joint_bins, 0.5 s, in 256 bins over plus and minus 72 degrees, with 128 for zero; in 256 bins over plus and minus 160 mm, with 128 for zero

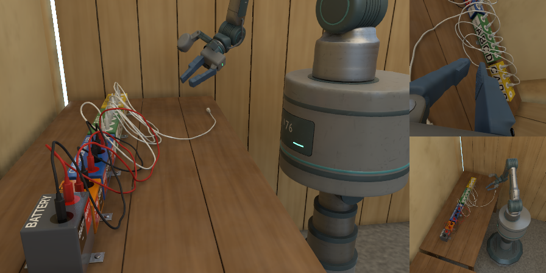R joints 77 47 113 73 59 -10, 334 -416 929, 79 25 -57, 55 -70 45, 17. Torso joints 229. Base. Camera 670 762 1160, -31 -89 -34, -95 33 0

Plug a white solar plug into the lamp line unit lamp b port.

134 128 113 78 103 128 49 128 128 128 128
